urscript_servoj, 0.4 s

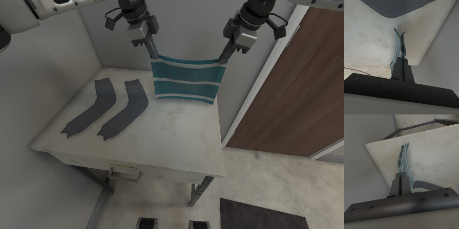R joints 108 34 -103 78 105 -71 136, 575 -145 362, 26 22 -94, -97 9 -25, 4. L joints 103 23 -95 65 104 -76 124, 597 91 362, 21 -26 -94, 96 -10 24, 4. Torso joints 411. Base. Head 3 49. Camera 118 4 587, 66 3 -75, 5 -100 0
servoj([1.8937, 0.5902, -1.7926, 1.3615, 1.8249, -1.2430, 2.3800]) # right
rq_move(247) # right
servoj([1.7896, 0.4029, -1.6539, 1.1272, 1.8100, -1.3194, 2.1610]) # left
rq_move(246) # left
set_torso([0.411])
set_base([0.000, 0.000, 0.0000])
set_head([0.0514, 0.8505])

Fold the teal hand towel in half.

servoj([1.8953, 0.7413, -1.8568, 1.7571, 1.7194, -1.1521, 2.6270]) # right
rq_move(255) # right
servoj([1.7705, 0.6167, -1.7159, 1.5901, 1.7250, -1.2047, 2.4061]) # left
rq_move(255) # left
set_base([0.000, 0.000, -0.0002])
